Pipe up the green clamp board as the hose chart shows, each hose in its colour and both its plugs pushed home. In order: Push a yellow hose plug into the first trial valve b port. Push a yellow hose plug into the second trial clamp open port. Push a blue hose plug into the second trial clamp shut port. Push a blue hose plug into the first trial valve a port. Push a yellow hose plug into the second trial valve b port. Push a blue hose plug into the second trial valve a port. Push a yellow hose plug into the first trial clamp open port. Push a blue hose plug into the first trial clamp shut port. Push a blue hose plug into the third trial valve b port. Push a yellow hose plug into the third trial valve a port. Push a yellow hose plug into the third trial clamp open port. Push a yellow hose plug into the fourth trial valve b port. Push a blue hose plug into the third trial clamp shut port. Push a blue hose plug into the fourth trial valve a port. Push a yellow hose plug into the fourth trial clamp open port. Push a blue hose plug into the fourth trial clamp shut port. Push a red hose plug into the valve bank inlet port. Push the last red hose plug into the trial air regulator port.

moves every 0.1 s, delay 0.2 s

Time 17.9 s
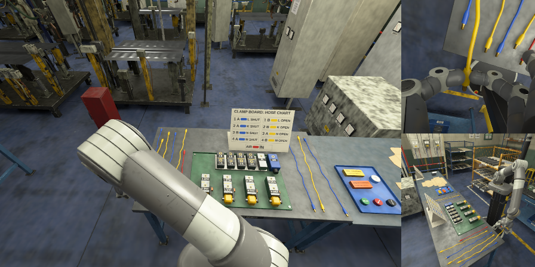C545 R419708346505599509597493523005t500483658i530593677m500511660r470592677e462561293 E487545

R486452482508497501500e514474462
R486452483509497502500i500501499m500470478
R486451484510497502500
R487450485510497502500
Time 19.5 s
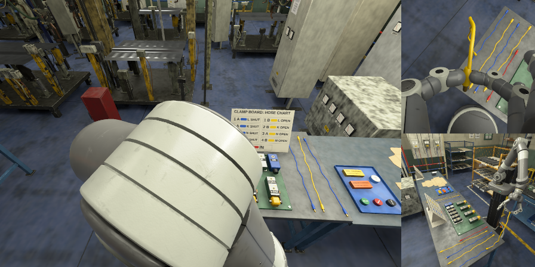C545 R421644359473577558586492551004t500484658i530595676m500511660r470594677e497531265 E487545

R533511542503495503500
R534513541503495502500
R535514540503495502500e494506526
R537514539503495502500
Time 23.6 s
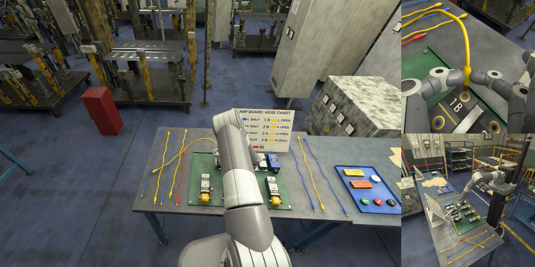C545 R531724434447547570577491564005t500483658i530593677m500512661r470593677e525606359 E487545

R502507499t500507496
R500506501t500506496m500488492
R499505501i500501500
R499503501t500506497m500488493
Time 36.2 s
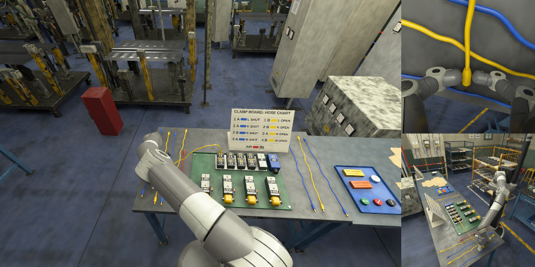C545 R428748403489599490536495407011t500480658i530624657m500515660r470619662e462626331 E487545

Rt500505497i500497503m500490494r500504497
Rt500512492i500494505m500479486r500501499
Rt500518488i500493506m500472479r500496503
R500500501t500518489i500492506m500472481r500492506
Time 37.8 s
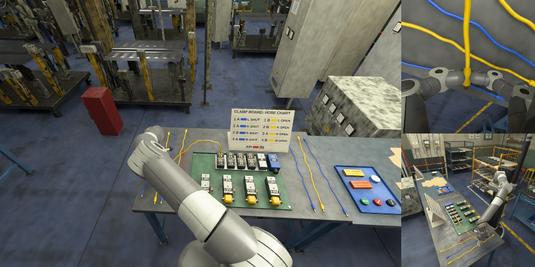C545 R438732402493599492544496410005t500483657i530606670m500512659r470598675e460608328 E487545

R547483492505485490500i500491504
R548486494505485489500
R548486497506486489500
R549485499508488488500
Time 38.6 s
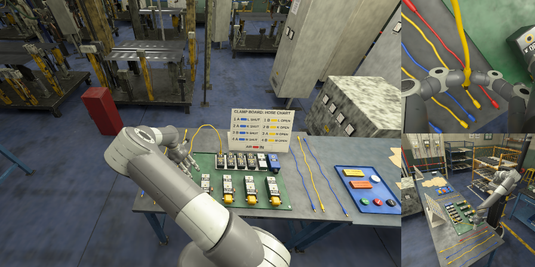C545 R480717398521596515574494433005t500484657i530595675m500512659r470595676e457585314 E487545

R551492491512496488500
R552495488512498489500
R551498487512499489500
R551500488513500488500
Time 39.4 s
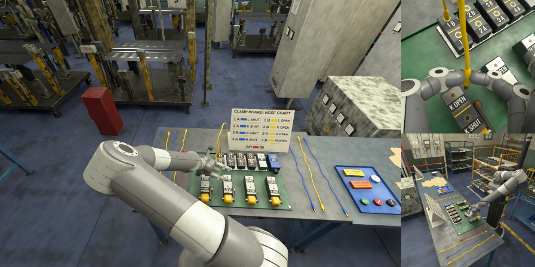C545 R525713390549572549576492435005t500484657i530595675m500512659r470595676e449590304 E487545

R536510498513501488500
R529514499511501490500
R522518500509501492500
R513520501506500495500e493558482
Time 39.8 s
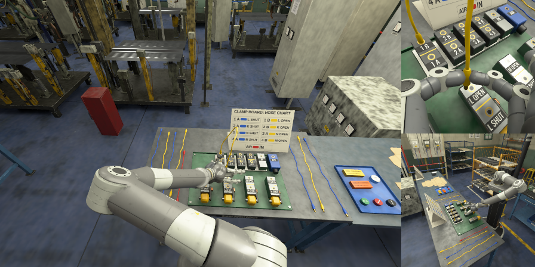C545 R541717388561553559573491433005t500484657i530595675m500512659r470595676e442615300 E487545

R507518500
R502510500501500499500
R501504500
hold
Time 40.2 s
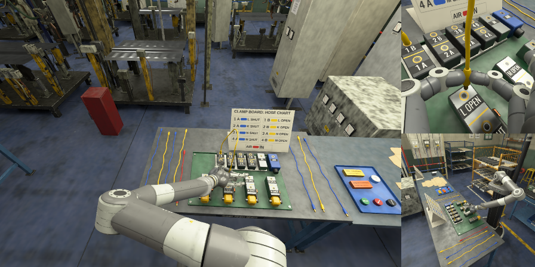C545 R545723389563547562573492432005t500484657i530595675m500512659r470595676e440630296 E487545

hold
hold
hold
hold
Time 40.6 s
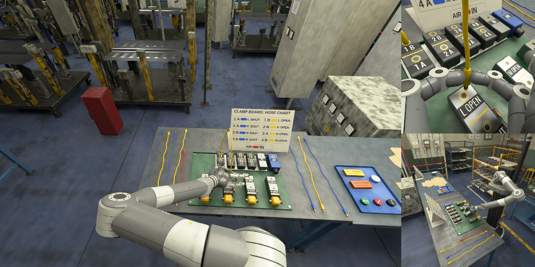C545 R545724388563547562573491432005t500484657i530595675m500512659r470595676e440633295 E487545

hold
hold
hold
hold
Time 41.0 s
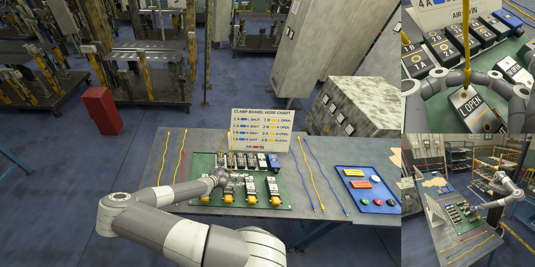C545 R545724388563547562573491432005t500484657i530595675m500512659r470595676e440632295 E487545

hold
R496503497
R492506494t500517490i500499501m500473481r500499500
R494507496t500515491m500475483
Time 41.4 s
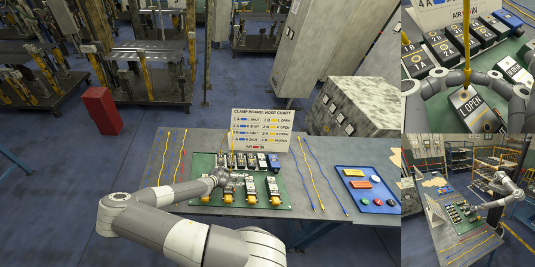C545 R545724388563547562573491432005t500484657i530595675m500512659r470595676e440632295 E487545

R499506499t500514492m500476485
R502506501m500477486
R503505501t500513493m500478487
hold
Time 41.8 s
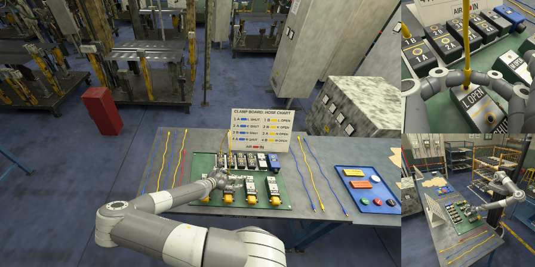C545 R543727387563547562573491432005t500483657i530594676m500512660r470594676e439637290 E487545

Rm500479487
Rt500512493
hold
hold
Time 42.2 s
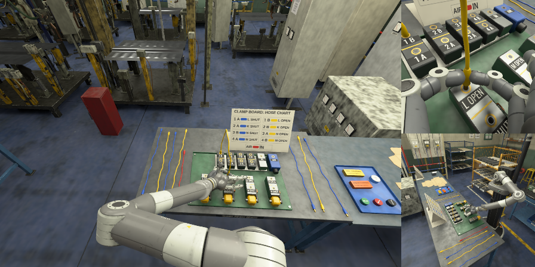C545 R543727387563547562573492432005t500483657i530594676m500512660r470594676e439637291 E487545

R499501498t500512494m500480488
R497501495
R496501493
R495501492
R495502492
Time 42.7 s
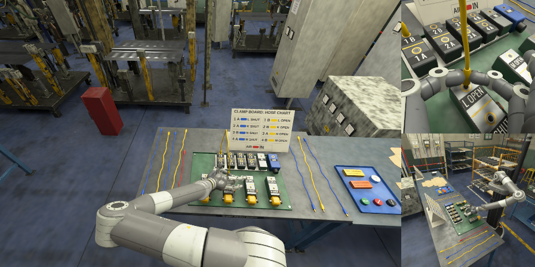C545 R542727386563547562573492432005t500483658i530594676m500511660r470594676e439638288 E487545

R496502493
R497503496
R500503498
R502504500
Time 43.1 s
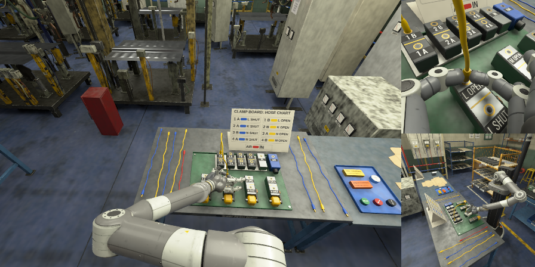C545 R540728384563546562573492432006t500482659i530594676m500512661r470594676e438640284 E487545

R503505502
R503505502
R503504501
hold
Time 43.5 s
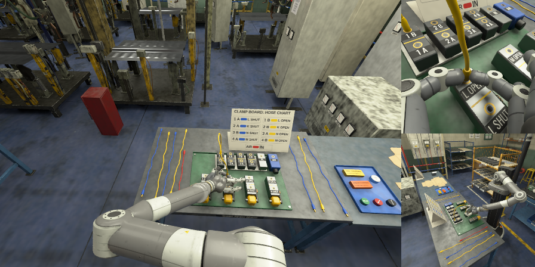C545 R541729385563547562573492432006t500482659i530594676m500512660r470594676e439640286 E487545

R502503500
hold
hold
hold
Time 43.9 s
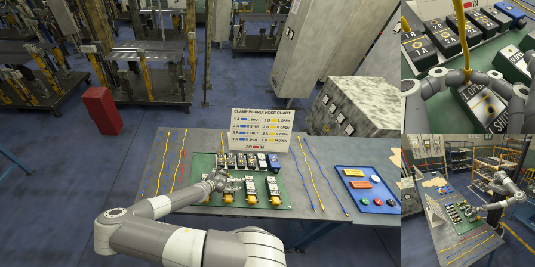C545 R541729385563547562573492432006t500482659i530594676m500512660r470594676e439640286 E487545

hold
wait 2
R502502500t500509495m500486492
R502501500t500502499m500496499
R502499501t500499500m500501500
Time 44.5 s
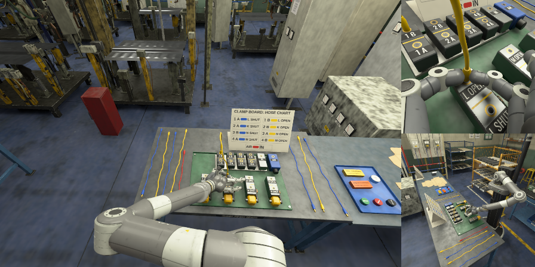C545 R541729385563547562573492432006t500482659i530594676m500512660r470594676e439640286 E487545

R502496501t500497500m500502500
R503491502t500496500m500504500
R504488502t500494500i500504498m500507500r500504498
R503492502t500492499i500516492m500510499r500517491
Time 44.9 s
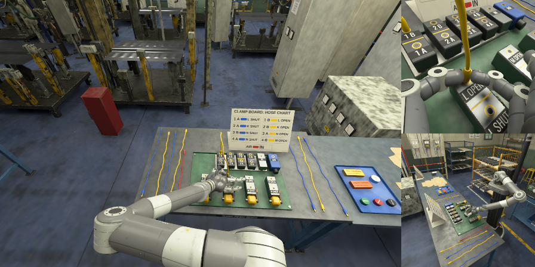C545 R541727385563547562573491432010t500480659i530594676m500514661r470594676e439637288 E487545

Rt500496499i500520489m500507499r500520489
Rt500499500i500519488r500517490
Rt500501500i500514490r500513491
R500500499t500507500i500511491m500496500r500512491
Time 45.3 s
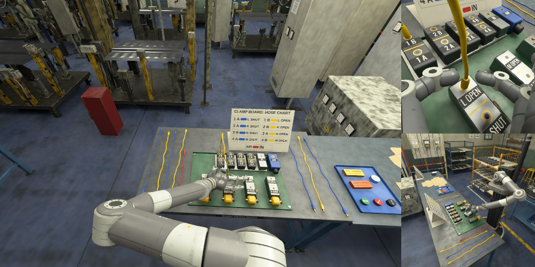C545 R542725386563547562573491432025t500474658i530611668m500522660r470611668e439634290 E487545

Ri500507494m500495500
R499501498t500505500
Rt500503500m500495500
Rt500502500m500495500
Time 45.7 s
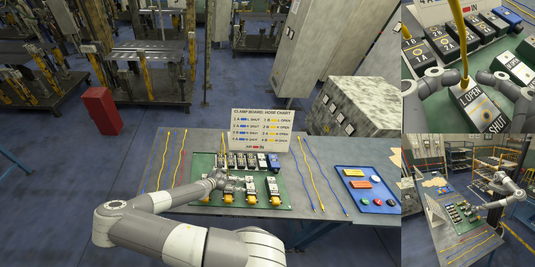C545 R542725385563547562573491432016t500480658i530622659m500519660r470624657e438634289 E487545

Rt500503500m500495500
Rt500498500m500495500
Rm500495500
Rm500495500
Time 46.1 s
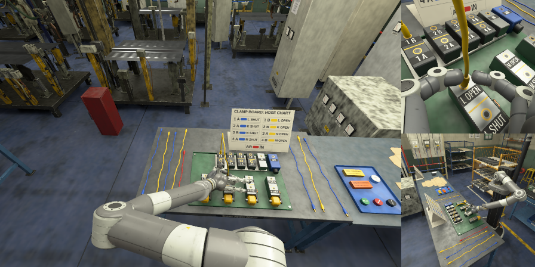C545 R542725385563547562573491432010t500482658i530622659m500514660r470625657e438635289 E487545

R501502500m500495500
R501505500t500506497i500501499m500494496r500499501
R501506501t500513493i500498502m500485489r500495504
R500507501t500520489i500494505m500476482r500492507
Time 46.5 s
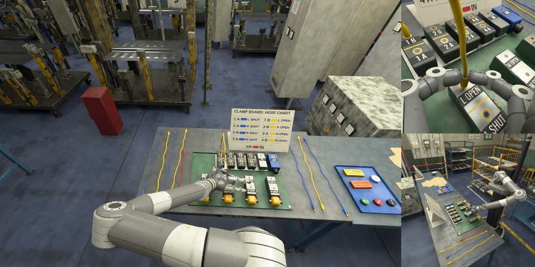C545 R542725385563547562573491432006t500479658i530622659m500508660r470625657e439635289 E487545

R501509500t500521489i500492507m500473480r500492506
R501510500i500492506r500492506
R501510500i500493505m500472479r500492506
Ri500494504m500471479r500492505
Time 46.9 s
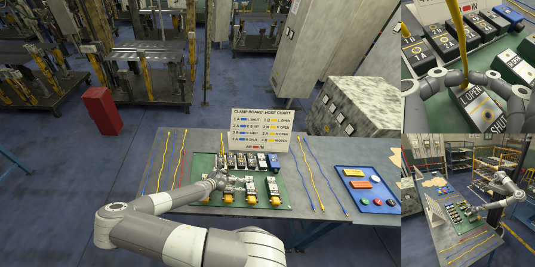C545 R542727386563547562573492432003t500482657i530615666m500509659r470616664e439637290 E487545

R500507499i500494504r500492505
Ri500495503r500493504
Ri500496502r500492504
hold
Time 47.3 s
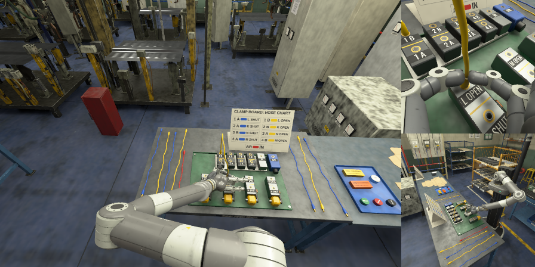C545 R542728386563546562573492432003t500483657i530607671m500509659r470606671e439638290 E487545

Ri500498501m500472480r500495503
R500505499t500513492i500504497m500481486r500504498
R500501499t500500499i500514490m500499496r500516490
R496497495499500500500t500491502i500519486m500513501r500516490
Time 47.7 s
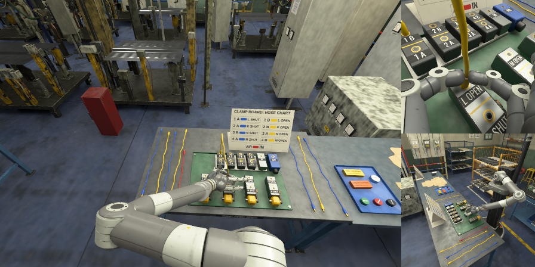C545 R542727386563546562573492432003t500483657i530604672m500509659r470600674e439637290 E487545

R490492491498500500500t500489502m500515501r500516489
R483481489497500502500t500489502i500509493m500515502r500513490
R480471489495501504500t500496500m500506501
R482468494493501506500r500504496e501434505
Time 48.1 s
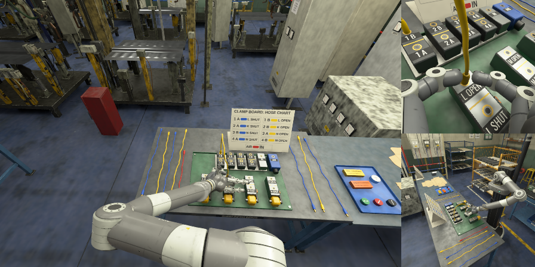C545 R539725383563548561573491432022t500476658i530622659m500521660r470618662e437630286 E487545

R485466498493501507500m500499500e508430511
R487466499492501507500e514430511
R490466501492500508500e521431512
R492466502491500508500e526434510
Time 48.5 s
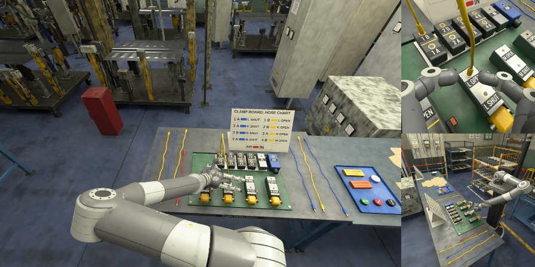C545 R531711380558560555573491432028t500473658i530625657m500525660r470624657e440600289 E487545

R494465502491500508500
R496463502490500509500
R499460502489499510500e537443502
R504458501487499511500e541446500
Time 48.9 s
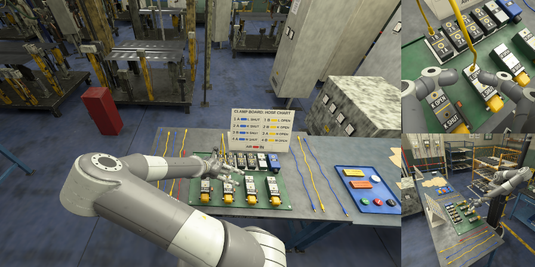C545 R527696381550573547575491434028t500473658i530625657m500524660r470624657e453572292 E487545

R508458499486498511500e547449500
R515458496486497511500
R523459492486496511500
R531461489486495510500
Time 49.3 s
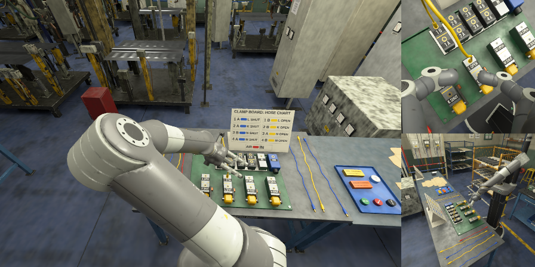C545 R528680380537586534577491437028t500473658i530625657m500524660r470624657e468555291 E487545

R538465486485494510500
R543471484486494509500
R546477483488494507500
R548483482490493505500
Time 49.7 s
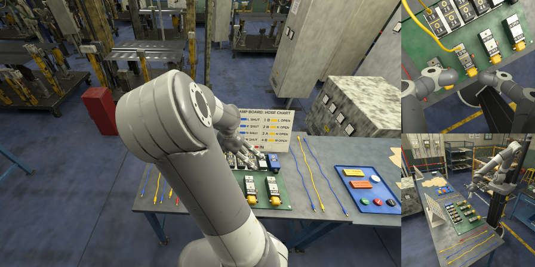C545 R543662374519597515584492447028t500473658i530625657m500524660r470624657e498535291 E487545

R550490482491493504500
R551497484493494503500
R551504485495494501500
R550511487498494500500
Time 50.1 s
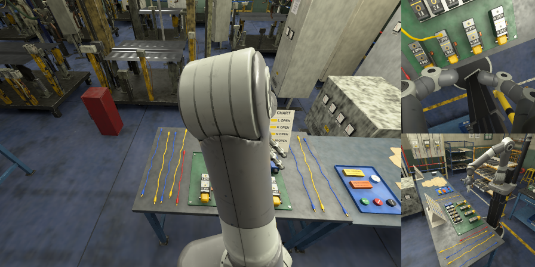C545 R561656366511599504590492456028t500473658i530625657m500524660r470624657e510533294 E487545

R549519489501494499500
R547524491503495499500
R543528493505496498500
R540531495506496497500
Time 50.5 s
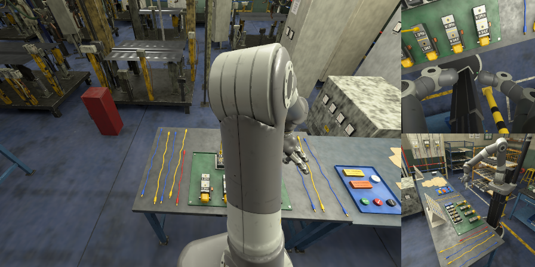C545 R586662360509600502594492467028t500473658i530625657m500524660r470624657e522535306 E487545

R537533496506496497500
R535534498507497498500e527515525
R535536498507497498500e526520529
R535539499507497497500e531522528
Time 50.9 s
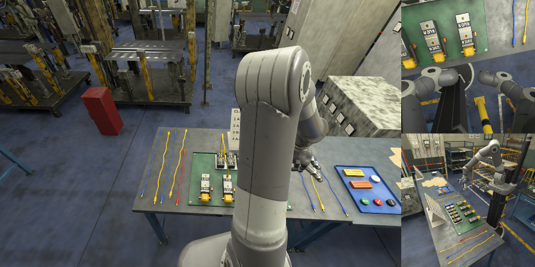C545 R603676358511599510596493472028t500473658i530625657m500524660r470624657e534541317 E487545

R534540498507497497500e540522520
R534539497506497498500e547521512
R535538497504497498500e550523509
R535539497502497499500
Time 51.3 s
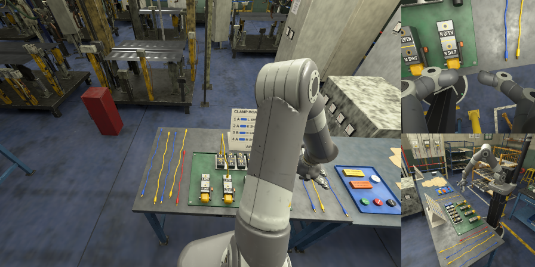C545 R618693357512597519597492477028t500473658i530625657m500524660r470624657e551552326 E487545

R535540496500497500500
R536539494497496500500
R537537492494496500500
R537536491491495500500
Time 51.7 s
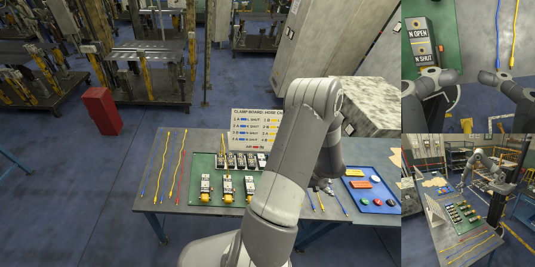C545 R634711355511597520598493482028t500473658i530625657m500524660r470624657e570566332 E487545

R535535491489495500500
R532534490488496500500
R525531491489497500500
R518527494492498500500
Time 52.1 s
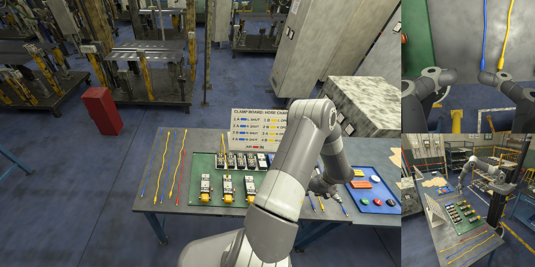C545 R650727350508599506599493490028t500473658i530625657m500524660r470624657e578588341 E487545

R511522496495498499500
R506517497497499499500
R502509499
R500503500
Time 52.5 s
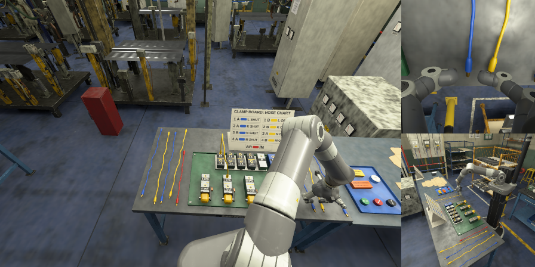C545 R657738347507600495600493495028t500473658i530625657m500524660r470624657e581602344 E487545

hold
hold
R501509499
R502518497500501500500
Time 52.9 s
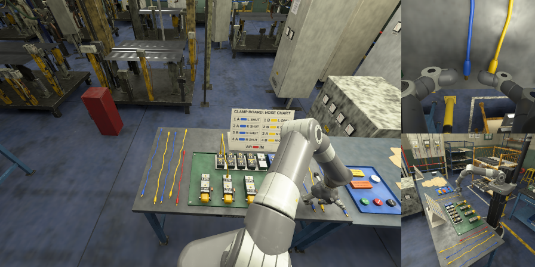C545 R657740347508600495600492495028t500473658i530625657m500524660r470624657e581603344 E487545

R501520496500502500500
R501516498500502500500
R500509499
hold
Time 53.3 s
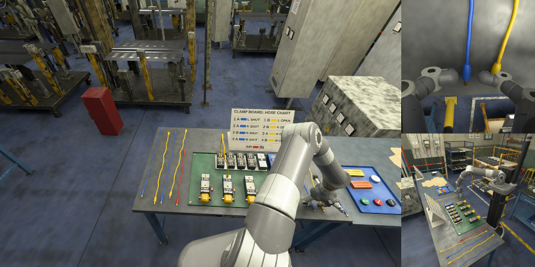C545 R658746346507600494599492493028t500473658i530625657m500524660r470624657e583607344 E487545

hold
hold
Rt500504500m500496500
Rm500495500
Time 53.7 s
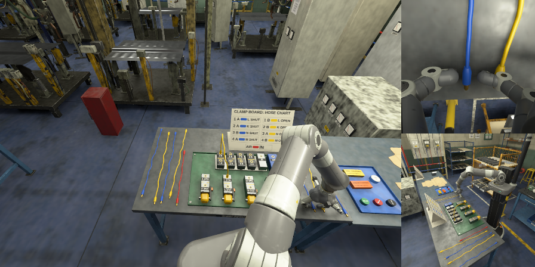C545 R658748345507600494599492492027t500473658i530625657m500524660r470624657e584609344 E487545

Rt500504500m500495500
Rt500504500m500495500
Rm500495500
Rt500503499m500496500
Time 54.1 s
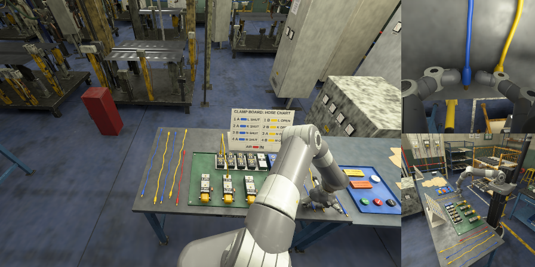C545 R658748346508600494599492492018t500478658i530625657m500519660r470624657e583609344 E487545

Rt500504500m500496501
Rt500504500m500496501
Rt500504500m500496501
Rt500500499m500501500
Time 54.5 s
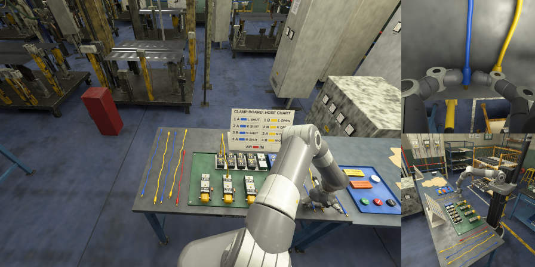C545 R658748346508600494599492492009t500481658i530625657m500513660r470624657e583609344 E487545

Rt500502498i500498502m500496497r500498502
Rt500503498i500497503m500494497r500496504
R500501500m500495498r500495504
Rr500495504
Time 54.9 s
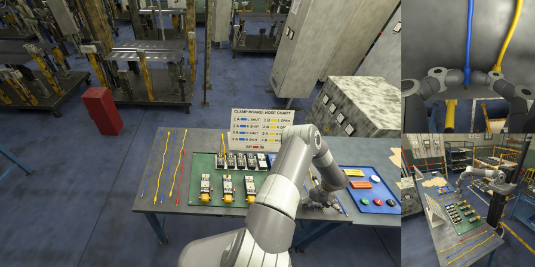C545 R658748346508600494599492492007t500482657i530623658m500512659r470623658e583609344 E487545

Ri500499501
R500499499i500499501
R500490497r500499501
R500478494
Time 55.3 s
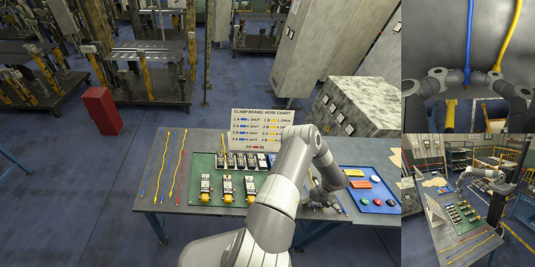C545 R658748345508600494599492492006t500482658i530621660m500512659r470618662e583609344 E487545

R500464491t500504499m500495498r500498501e493472498
R500456488501500500500t500504498i500499501m500494497r500498502e492465495
R501451485501501500500t500505498m500493497r500498502
R501450482501501500500i500498501m500492496r500498502
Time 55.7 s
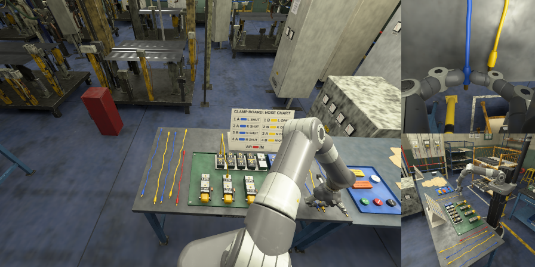C545 R658733342508600495599492492006t500483658i530621661m500512660r470617663e581596342 E487545

R502449482502501501500t500506497m500491495r500499500
R501449482502501501500i500499501m500490495
R501449482502502501500t500507496i500495504m500489494r500499500
R501449482502502500500m500488494r500497502
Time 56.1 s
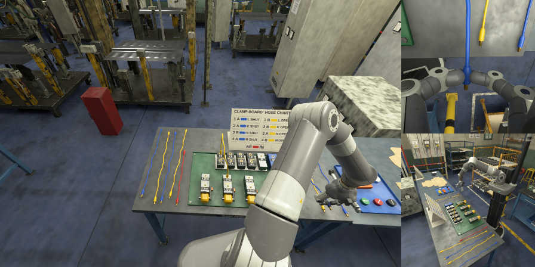C545 R659711334508600499599491490006t500483658i530619662m500512660r470615665e578578336 E487545

R501449481503502500500t500508496i500498501
R500449481503502501500i500499501m500487493r500497502
R499449482503503501500t500509495i500498501m500486492r500498502e486470481
R498449484503503500500
